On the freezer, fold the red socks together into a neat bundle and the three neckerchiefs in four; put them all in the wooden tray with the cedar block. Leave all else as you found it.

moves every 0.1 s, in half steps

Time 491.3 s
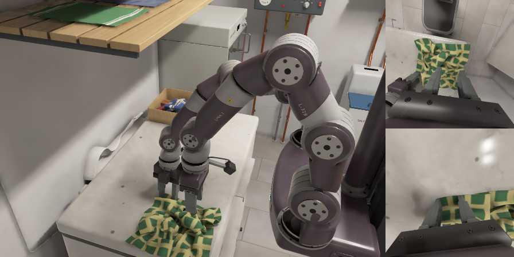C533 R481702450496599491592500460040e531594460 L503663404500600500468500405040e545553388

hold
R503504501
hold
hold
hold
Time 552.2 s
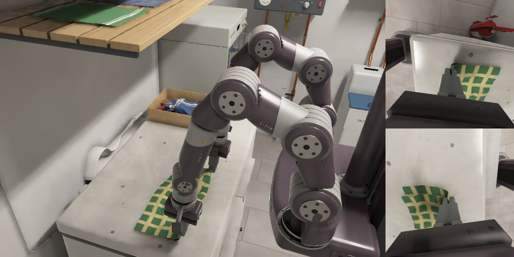C533 R522694477493600497594506466003e553572475 L495694405497600508406494534003e523571393

R528518489499500494500 L529520491497500495500
R525518491499500494500 L526520490497500495500
R525516491 L525518491500500496500
R523514492498500496500 L523516492500500496500
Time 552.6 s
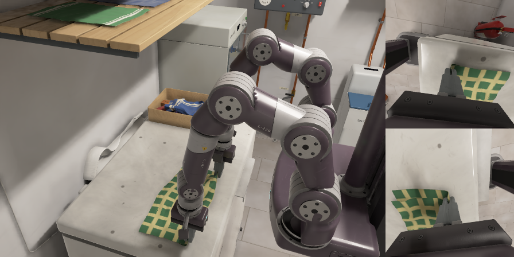C533 R527698475496600496594502466003e551575474 L501698403501600507406498534003e522574393

R521512493498500496500 L521514493498500496500
R514508497 L513508495
hold
hold
hold
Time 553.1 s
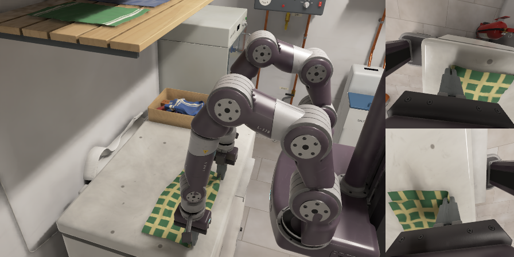C533 R529700474498600495594501466003e551576474 L503700402502600506406500534003e521576393

R504496500499500498510 L504498500500500500510
R506496499499498498523 L508498498502500499523
R511496496 L511498496
R517498493500500500518 L518498495500500500518
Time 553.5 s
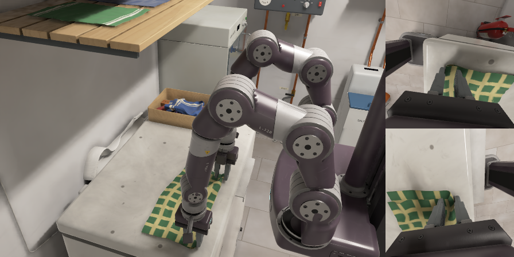C533 R530699474498600495594500466026e552575474 L504700402502600507406500534026e522576392

R519498494 L521498493
R522498495 L521498493
R521498493 L519498494
R517496493 L518496495
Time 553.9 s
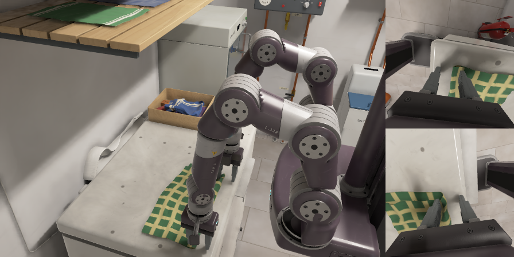C533 R534699472498600495594500466044e554575473 L508700400502600507406500534044e524575392

R515494494 L513492495
R511488496 L513488495
R510480497 L511480496
R510474497 L510474497
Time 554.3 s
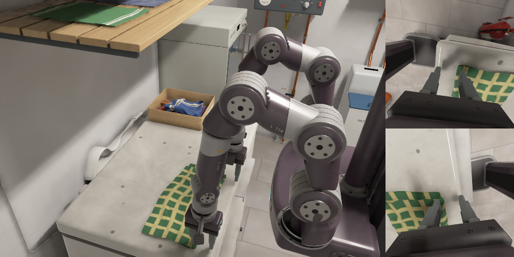C533 R536697471498600495594500466044e557572472 L510697399502600507406500534044e527572391

R506468499 L506466499
R503464501 L504464500
R503476501 L502478499
L502492499
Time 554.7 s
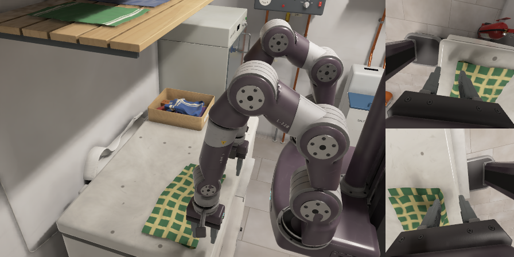C533 R537690471498600495594500466044e560567472 L511691399502600507406500534044e530567390

hold
hold
hold
R502498499
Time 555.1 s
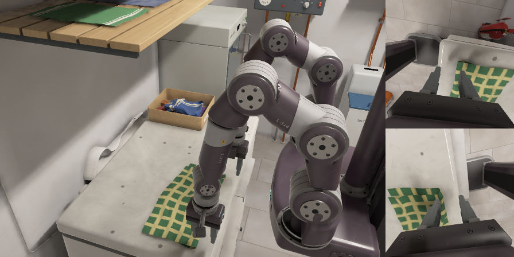C533 R537691471498600495594500466044e560567472 L511691399502600507406500534044e530567390

R500494496500506500512e502500499 L496492505500504500512e490494508
R497484490500514500500 L486482512498514501500
R495478487500520500500 L478476519498522501500
R496478484500524500500 L478474522498524501500
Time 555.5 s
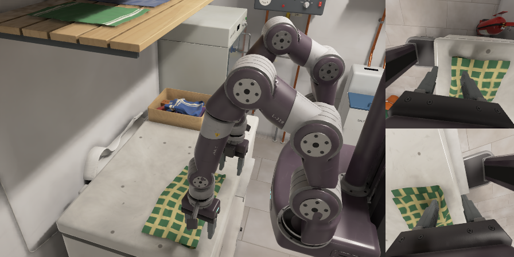C533 R536687469498600495589500455056e561565470 L507687402503600505411500545056e529565391

R496482484500526500500 L479476523498526501500
R495488482500528500500 L477484524498526501500
R493492479500528500500 L478490526500528500500
R490496478499530503500 L479494528500530500500
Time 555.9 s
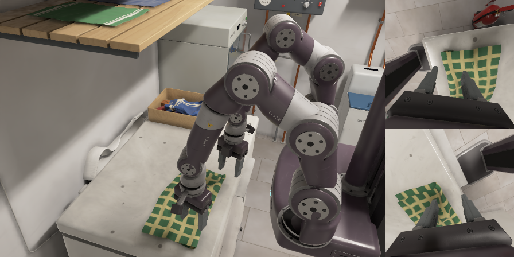C533 R534685465497600496578500437056e562563468 L502684408504600504422501563056e529564394

R490498478497530504500 L480496529500530500500
R487498477496532502500 L481496529502530499500
R486498475498532501500 L482496530503532501500
R485498474499532503500 L483496532501534502500
